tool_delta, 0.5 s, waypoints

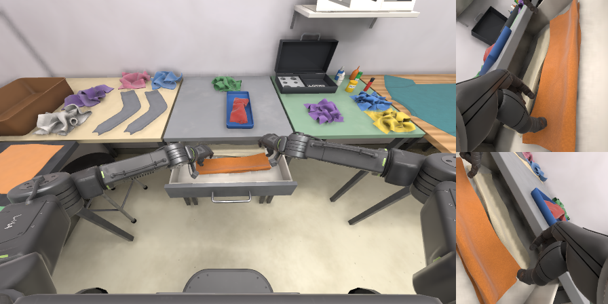R 153 510 454, 0 97 26, -51 -23 83, 24, tips 13 14 104, 13 65 105, 5 36 62, -9 34 55, -18 33 50. L -95 560 437, 0 97 25, -70 18 -69, 24, tips 12 -14 104, 12 -64 106, 6 -37 62, -8 -34 56, -18 -33 50. Base. Head 0 49. Camera 1269, 0 75 66, 100 0 0

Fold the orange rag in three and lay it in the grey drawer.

R500494475500500500501t500500500m500500501r500500500l500500500 L505500512500500500499t500500500i500500500m500500499r500499499l500500500 B500500500
